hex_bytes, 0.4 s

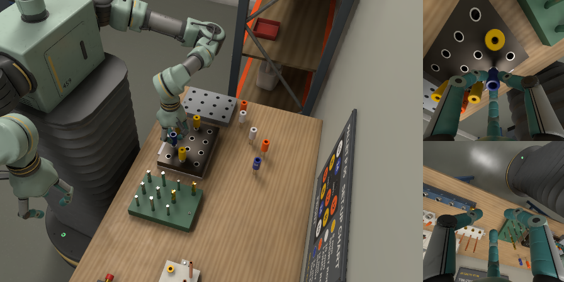R -341 761 409, 0 100 0, 41 0 91, 45, tips 0 -31 146, 26 15 146, -26 15 146. L -82 945 766, 2 100 0, -50 1 -87, 20, tips 0 17 146, 16 -9 146, -17 -10 146. Base. Camera 1041, 4 78 62, 100 -5 0

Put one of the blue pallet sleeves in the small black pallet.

800800800800800800AF38008008008008008008008008009387515DF8037FB8CEC1980087A80487A7C08067857BF806800800800
